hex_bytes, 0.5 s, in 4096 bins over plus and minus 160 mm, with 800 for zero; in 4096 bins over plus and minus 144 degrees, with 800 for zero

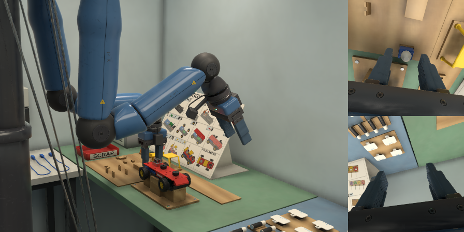R 184 336 1232, 45 87 22, -45 0 89, 68. L -67 543 1590, 0 100 0, 82 0 58, 46. Base. Camera 595, 1 23 97, 100 -2 0

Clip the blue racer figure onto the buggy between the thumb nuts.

80080080080080080045B80380093B800800800834800800800
